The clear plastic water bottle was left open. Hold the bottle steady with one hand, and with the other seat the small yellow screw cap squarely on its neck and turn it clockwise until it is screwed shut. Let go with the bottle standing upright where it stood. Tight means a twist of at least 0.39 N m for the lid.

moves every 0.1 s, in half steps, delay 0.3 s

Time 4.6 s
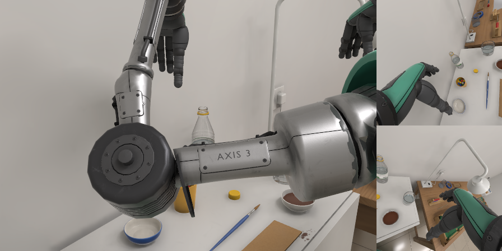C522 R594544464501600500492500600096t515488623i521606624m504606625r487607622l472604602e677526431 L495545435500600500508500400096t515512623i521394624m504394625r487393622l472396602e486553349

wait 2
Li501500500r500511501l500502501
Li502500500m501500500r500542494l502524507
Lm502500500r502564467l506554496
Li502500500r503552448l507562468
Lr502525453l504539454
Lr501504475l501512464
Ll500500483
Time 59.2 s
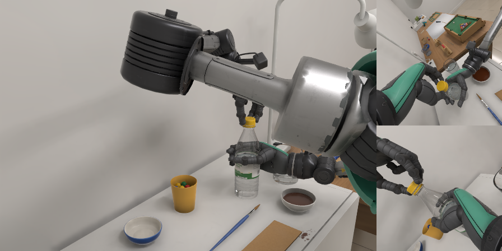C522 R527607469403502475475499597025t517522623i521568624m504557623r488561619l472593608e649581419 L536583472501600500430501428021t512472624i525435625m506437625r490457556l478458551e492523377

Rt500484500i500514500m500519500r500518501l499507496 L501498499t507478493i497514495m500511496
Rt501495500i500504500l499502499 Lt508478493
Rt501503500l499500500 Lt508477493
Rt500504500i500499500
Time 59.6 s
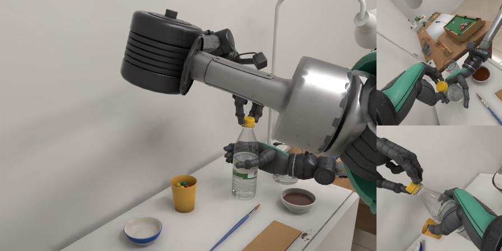C522 R528607469403502474474499597073t514500624i521592625m504584626r488585621l473603603e649580419 L536583472501600500430500428021t508472623i525436625m506436625r490457556l478458551e492523377

Rm500501500
hold
R503498500l500499501 Lt506475492i497515495m500509496
R503496500l500498501
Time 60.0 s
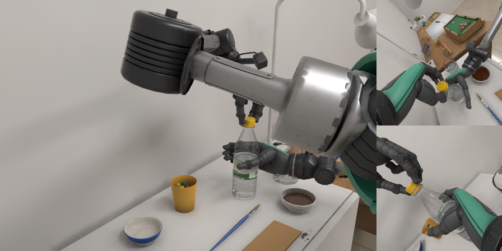C522 R528607469403502474474499597085t515496624i521596625m504595625r488596622l472604602e649580420 L536583472500600500430500428022t512473624i525436625m506437625r490457556l478458551e492523377

R504496502l500497502
R506498500l500497502
R507500502l500498501
R507498502l500498501
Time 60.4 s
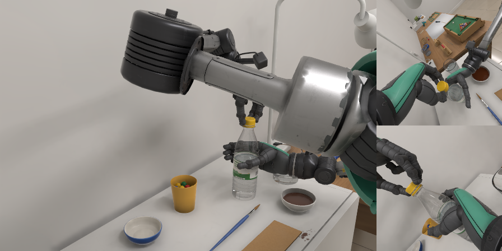C522 R528607469403502474474499597084t515497624i521596625m504596625r488597622l472604603e649580420 L536583472500600500430500428022t513474624i525436625m506437625r490457556l478458551e492523377

R507496502l500497501
R510496502l500498501
R508494500 L500498500
R507494502 L500496500t506475492m500508497
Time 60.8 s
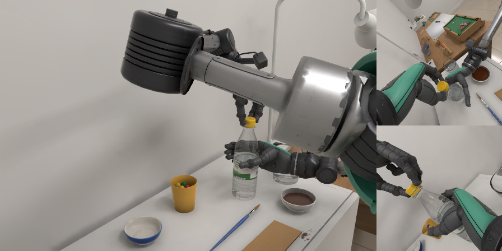C522 R529607470403502474474499597084t515497624i521596625m504596625r488597622l472599605e651580420 L536583472500600500430500428022t514474624i524435626m506437625r490457556l478458551e492523377

R504494502 L501494499
R506490500 L501490499
R506484500 L496482498t504471490i496518493m500509496
R508480500 L488470495t504468488i496520493m499511496
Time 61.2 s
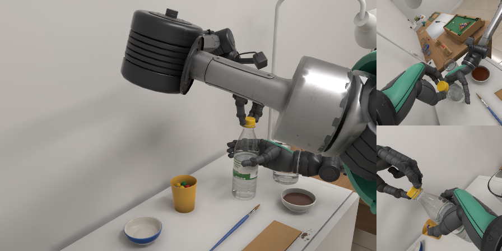C522 R531606470403502474474499597084t515497624i521596625m504596625r488597622l472598606e653580421 L536583472500600500430500428022t514474624i524435626m506437625r490457556l478458551e492523377

R513472502 L469468493501498501500t504465486i496521492m499512495
R522464504 L441476488500494500500
R534456507 L428484503500490500500
R549452513 L429492534500488500500t503466486
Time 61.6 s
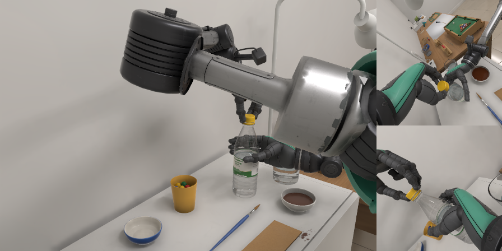C522 R532603471403502474474499597084t515497624i521596625m504596625r488597622l472597606e655580421 L535580471501600500430500428022t516474624i523435626m506437625r490457556l478458551e492523376

R563452516 L443496565499486501500
R574456520 L456498583499486501500
R574464520 L467502580501488501500
R569474516 L475508565501490501500
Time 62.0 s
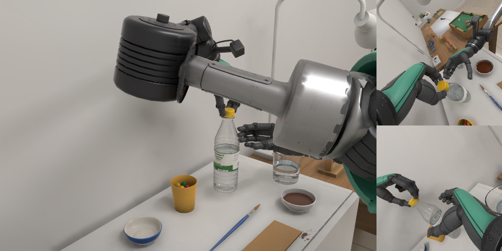C522 R541593473403503475475499597084t515497624i521596625m504596625r488597622l472597606e669578424 L519576475501600500436500423022t517473624i522434626m506438625r490457556l478458551e492523377

R553480511 L479514546501492501500
R539488508 L486522526
R524494503 L495524512t502466487
R511498501 L498520504
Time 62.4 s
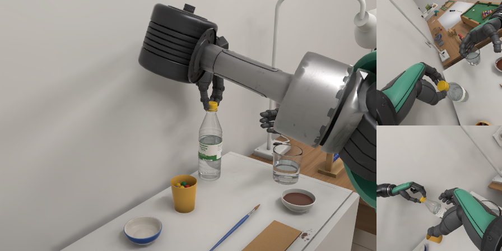C522 R554587477403502475475499597084t515497624i521596625m504596625r488597622l472597606e680573426 L513578489500600499442499419022t517473624i522434626m506438625r490457556l478458551e498522388

L503510500
L501504499
Lt502466487
hold
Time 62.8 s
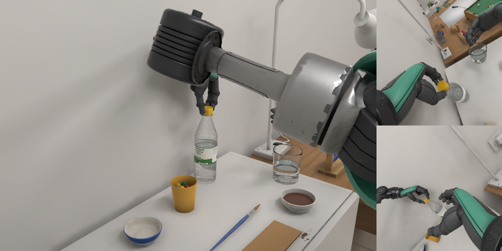C522 R560585478403502474474499597084t515497624i521596625m504596625r488597622l472597606e684569426 L511583493500600500443500418022t516473624i522434626m506438625r490457556l478458551e500524392

hold
hold
L501506499t501474491i499517494m500509496
Lt500491498i500506499m500503499
